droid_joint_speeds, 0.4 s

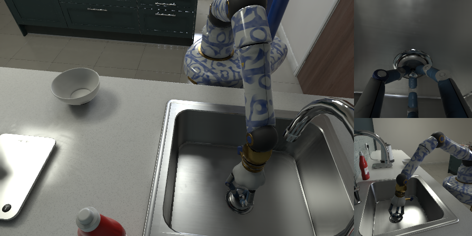R joints -47 57 12 80 -19 32 -47, 417 490 765, 14 18 -97, -41 91 11, 15, tips 0 -16 146, 13 7 146, -14 8 146. Torso joints 504. Camera 754 547 1454, -42 -48 -77, -77 63 3

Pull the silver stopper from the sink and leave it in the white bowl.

[0.07, -0.21, 0.05, 0.14, 0.02, 0.07, -0.04, 1.00, 0.000, -0.003, 0.001, 0.000, 0.000, 0.000, 0.000, 0.000, 0.000, 0.000]
